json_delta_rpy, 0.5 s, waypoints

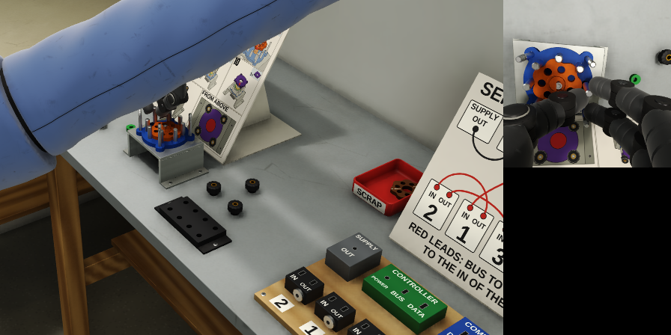R 630 6 106, -3 12 -99, 8 99 12, 0, tips 0 -10 177, 15 11 179, -15 7 177. Camera -159 -977 832, 60 57 -56, 71 -70 5

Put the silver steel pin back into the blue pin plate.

{"arm": {"position": {"x": -0.2, "y": -1.3, "z": -5.2}, "rotation": {"roll": 0.0, "pitch": 0.0, "yaw": -0.1}, "thumb": {"thumb_x": 0.0, "thumb_y": 3.0, "thumb_z": -1.0}, "index": {"index_x": 0.0, "index_y": -5.5, "index_z": -2.0}, "middle": {"middle_x": 0.0, "middle_y": -0.6, "middle_z": -0.2}}}
